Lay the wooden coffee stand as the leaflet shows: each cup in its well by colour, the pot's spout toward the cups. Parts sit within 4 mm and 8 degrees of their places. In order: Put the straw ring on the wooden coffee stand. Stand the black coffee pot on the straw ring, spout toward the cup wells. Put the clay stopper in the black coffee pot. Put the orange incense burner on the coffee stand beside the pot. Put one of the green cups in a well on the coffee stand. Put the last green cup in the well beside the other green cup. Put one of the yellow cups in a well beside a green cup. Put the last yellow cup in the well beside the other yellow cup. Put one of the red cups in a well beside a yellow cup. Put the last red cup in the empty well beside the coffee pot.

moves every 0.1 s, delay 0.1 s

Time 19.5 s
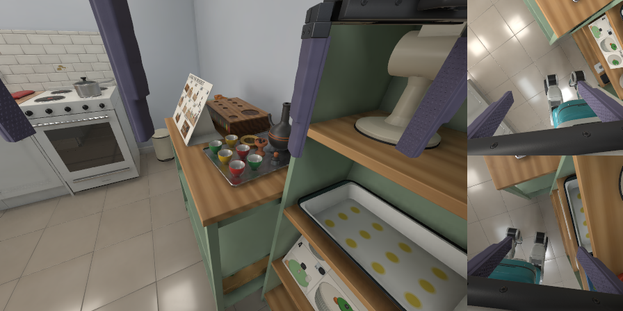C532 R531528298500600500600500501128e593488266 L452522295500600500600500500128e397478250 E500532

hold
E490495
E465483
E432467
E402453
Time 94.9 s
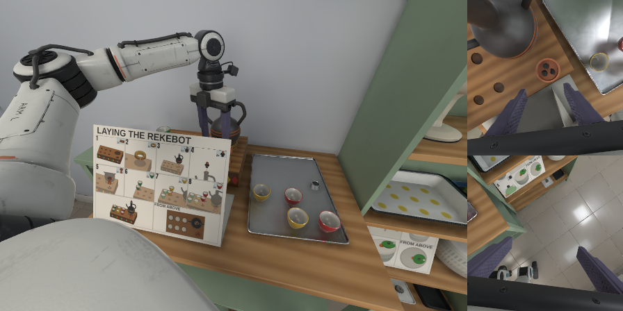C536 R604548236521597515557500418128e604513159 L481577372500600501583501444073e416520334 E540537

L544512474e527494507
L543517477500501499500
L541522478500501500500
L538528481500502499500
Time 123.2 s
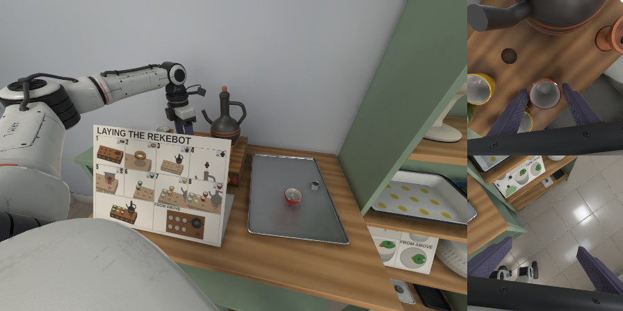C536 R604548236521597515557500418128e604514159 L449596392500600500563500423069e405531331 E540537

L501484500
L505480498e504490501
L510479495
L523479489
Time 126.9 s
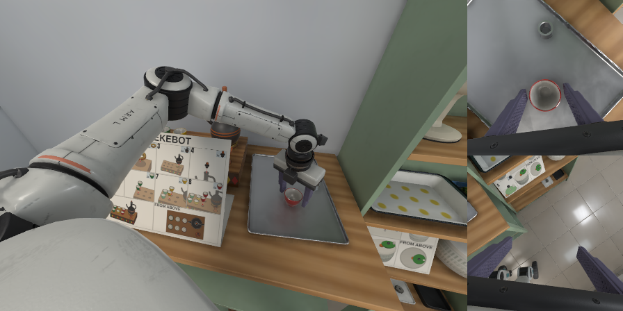C536 R604549236521597515557500418128e604514159 L545616349517597516568500427072e462527340 E540537

hold
L500500500500500500460
L500500500500500500490
L500500500500500500490
L500500500500500500490
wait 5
L500492500
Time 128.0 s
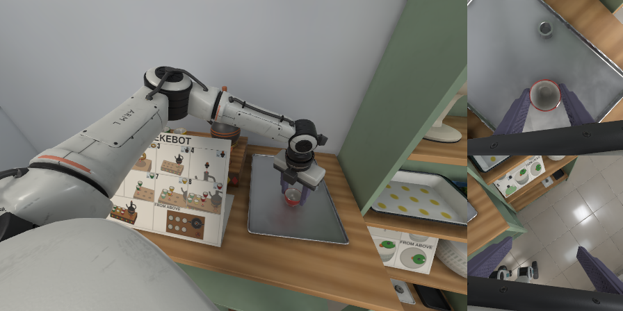C536 R604549236521597515557500418128e604514159 L545616349517597516568500427057e462527340 E540537

L498483501e495490499
L492476504e488485499
L485471508
L478465512500500500500
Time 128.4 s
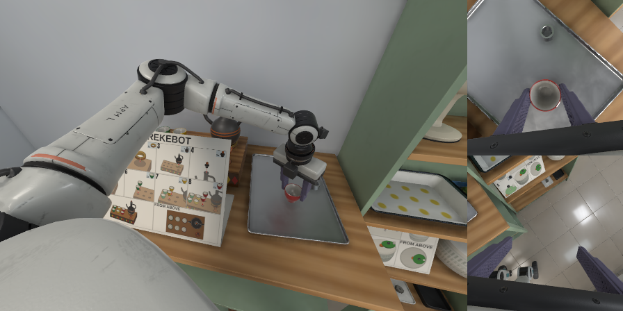C536 R604548236521597515557500418128e604514159 L543609350517597516568500427057e459523340 E540537

L472462514500501500500
L469463516
L467465518
L466467519500501501500e467490495
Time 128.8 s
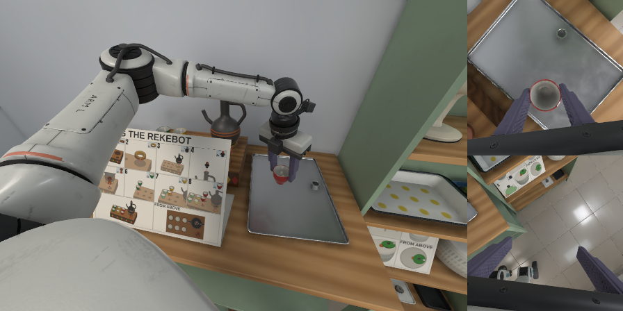C536 R604548236521597515558500418128e604514159 L531593356518597516568500426057e445518340 E540537

L465469519
L463472521500501500500
L461475523
L458481524
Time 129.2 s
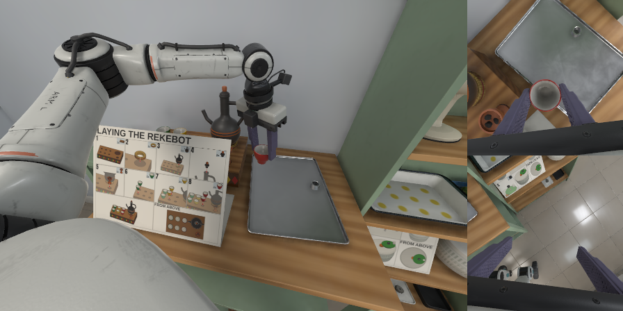C536 R604548236521597515557500418128e604514159 L516579364519597516566500425057e430516338 E540537

L457487524500501501500e470505492
L456491524e473506492
L455494523e472510491
L454496522500501500500e472512490
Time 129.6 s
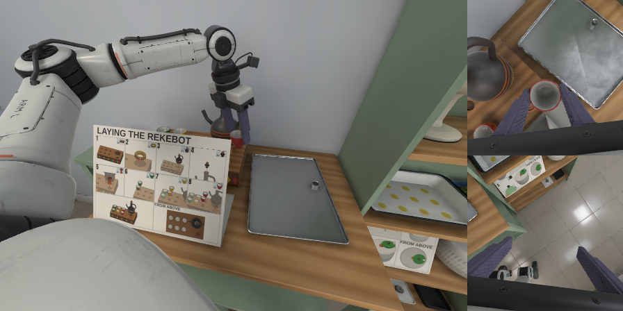C536 R604548236521597515558500418128e604514159 L496572375519597515565499424057e416519334 E540537

L453496521
L454497521
L455500524501500501500
L460507530501501501500
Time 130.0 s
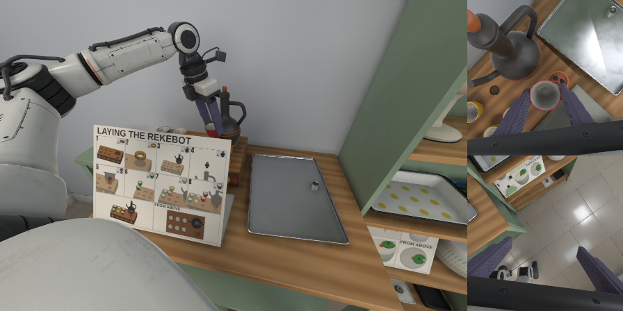C536 R604548236521597515557500418128e604514159 L476571384520597515564499423057e405525330 E540537

L466514534
L473520538
L480523540e514498509
L486524539501500501500e520496511
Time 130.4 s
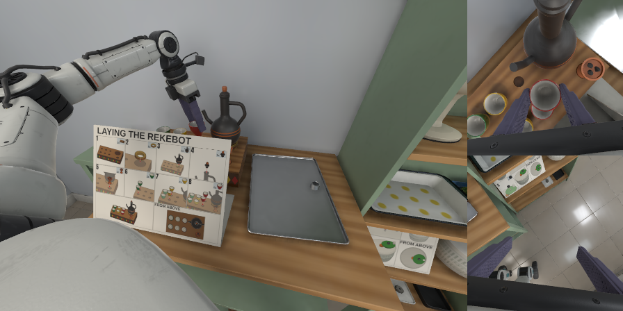C536 R604548236521597515557500418128e604514159 L460576399520597514563499423057e404528330 E540537

L490524537
L494520530
L497514521
L500507511
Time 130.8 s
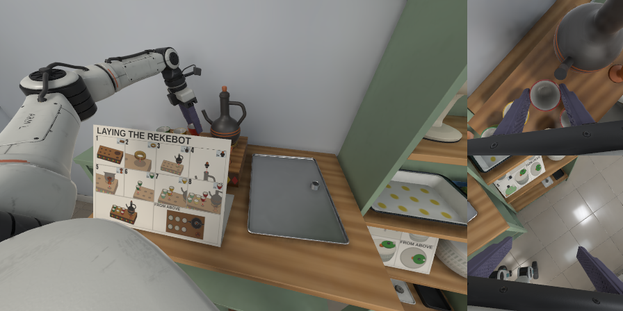C536 R604548236521597515557500418128e604514159 L454586414519597514563499423057e414527335 E540537

L501502503501500500500
hold
L500500500
L500501500
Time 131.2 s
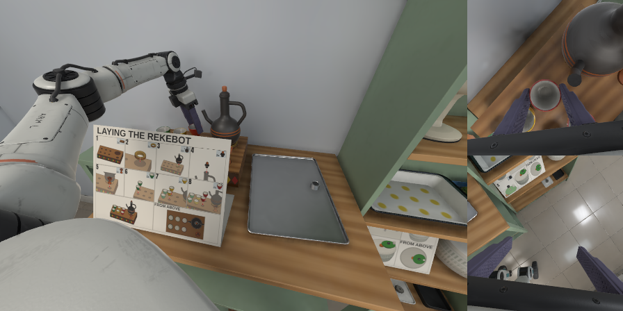C536 R604548236521597515557500418128e604514159 L454588417519597515563500423057e416528336 E540537

L500506500
L500512500
L500514500
L500512500
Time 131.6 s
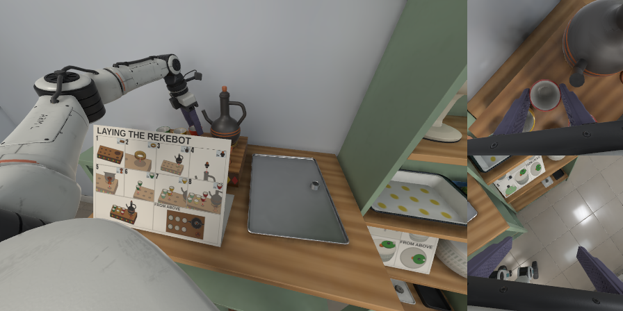C536 R604548236521597515557500418128e604514159 L454591417519597515563500423057e416529336 E540537

L500509499
L501506500500500500512
hold
hold
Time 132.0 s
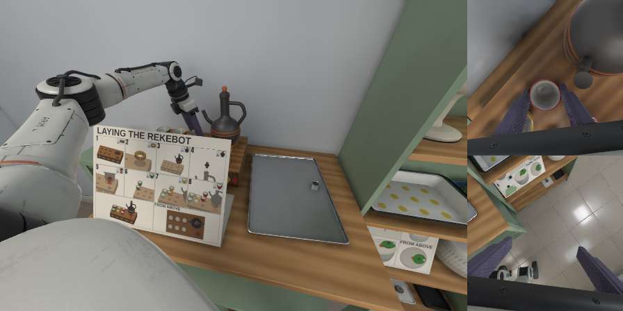C536 R604548236521597515557500418128e604514159 L454595417519597515563500423057e415531336 E540537

hold
hold
hold
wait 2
L500493500
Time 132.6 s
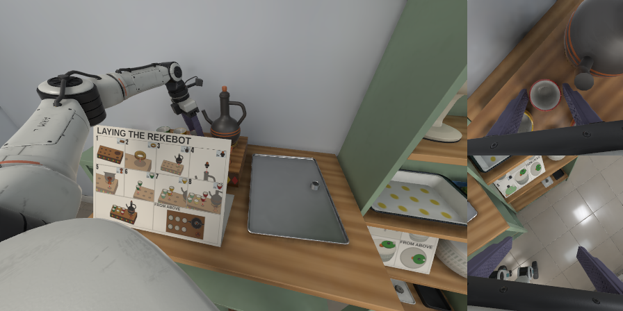C536 R604548236521597515557500418128e604514159 L454595417519597515563500423069e415531336 E540537

L500485499
L500477496
L501471493500500500514
L503466484e489487493
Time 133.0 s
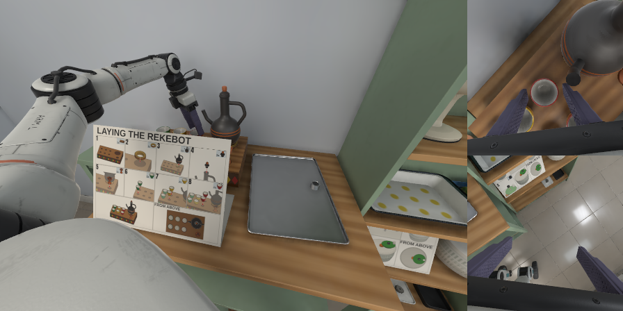C536 R604548236521597515557500418128e604514159 L454588416519597515563500423069e415529336 E540537

L505463475500500500531
L505463468
L505465465
L505466464
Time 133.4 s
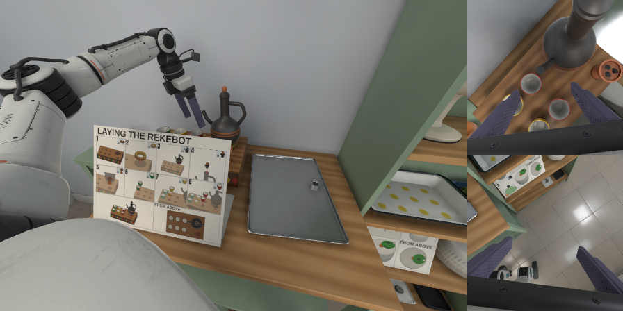C536 R604549236521597515557500418128e604514159 L456572404519597516563501423100e407525332 E540537

L505466464
L504467466
L504470468
L504477474
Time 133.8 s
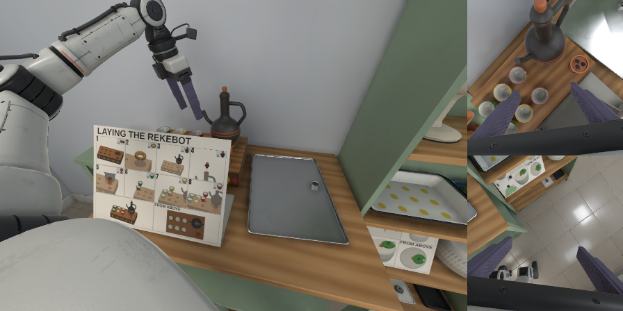C536 R604549236521597515557500418128e604514159 L458557389519597517564501423100e401525328 E540537

L503484482
L501492491
hold
hold
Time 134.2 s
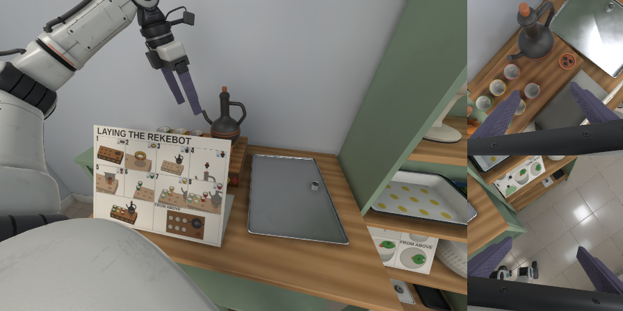C536 R604549236521597515557500418128e604514159 L459551383519597516563500423100e400524327 E540537

hold
hold
hold
hold
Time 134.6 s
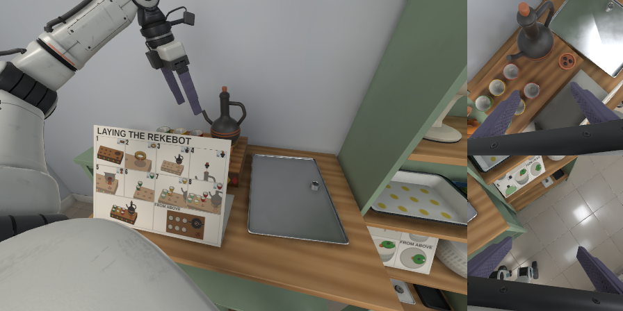C536 R604549236521597515557500418128e604514159 L459551383519597516563500423100e400524327 E540537

hold
hold
hold
hold
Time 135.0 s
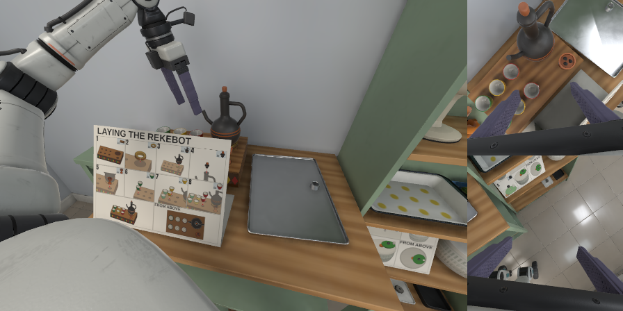C536 R604549236521597515557500418128e604514159 L459551383519597516563500423100e400524327 E540537

done
